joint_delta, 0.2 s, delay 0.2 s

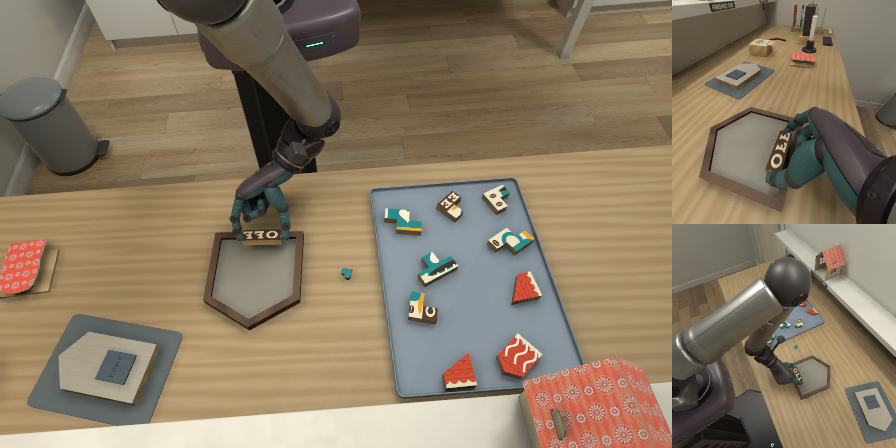R joints 8 70 21 129 63 -73 57, 382 -67 48, 54 -11 -83, -20 -98 -1, 45, tips 15 5 125, 15 86 126, 6 45 62, -10 43 56, -22 42 51. Torso joints 813. Base. Camera 856 9 750, -55 7 -83, 19 98 -4

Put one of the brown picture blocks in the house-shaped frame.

R497517496487499499505485t500513500i501488500m500500500r500499500l501499500 B500500500
